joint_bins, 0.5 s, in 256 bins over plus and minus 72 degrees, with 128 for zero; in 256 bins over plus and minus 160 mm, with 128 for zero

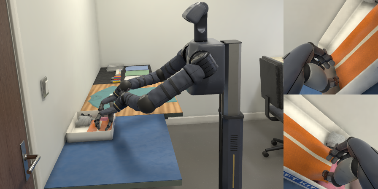R joints 43 43 -58 97 23 -58 52, 617 -212 70, 16 1 -99, 99 4 16, 24, tips 15 27 124, 21 66 125, 4 66 125, -12 67 122, -27 68 109. L joints 59 7 -86 78 7 -81 71, 616 -7 60, 24 27 -93, -97 7 -23, 26, tips 15 -26 124, 21 -67 125, 4 -67 125, -13 -67 122, -27 -70 109. Torso joints 736. Base. Camera 345 1847 748, 2 -97 -26, -100 0 -6

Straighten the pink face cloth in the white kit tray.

137 131 130 133 145 115 119 63 128 128 128 128 128 128 128 128 128 128 128 128 128 128 128 133 133 139 139 148 124 120 70 128 128 128 128 128 128 128 128 128 128 128 128 128 128 128 129 128 128 128
